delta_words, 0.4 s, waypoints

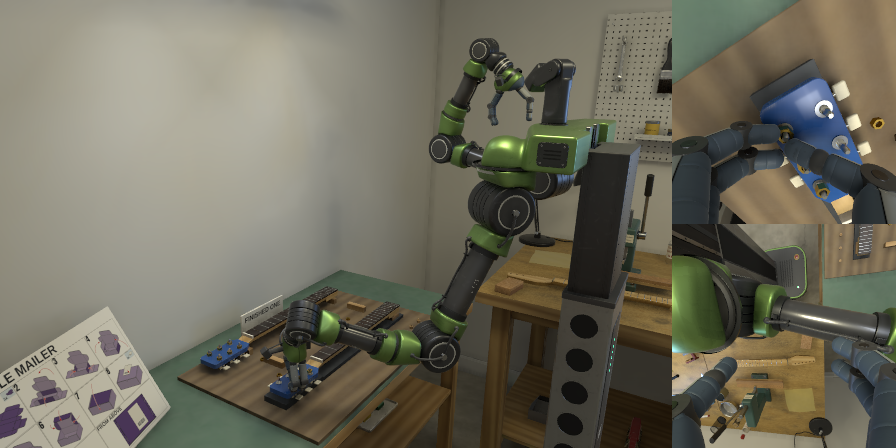R 555 125 1697, 12 98 -13, -81 17 56, 90, tips 0 -54 146, 12 53 147, -12 53 147. L -102 756 1183, -2 100 7, -36 -7 93, 1, tips 0 9 128, 12 -12 131, -12 -7 130. Base. Camera 1672, 0 27 96, 100 -1 0

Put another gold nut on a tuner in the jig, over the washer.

R right 0 tipaway 0 open 1t500500500i500500500m500500500 L right 0 open 7t500504500i500496500m500496500 B500500500
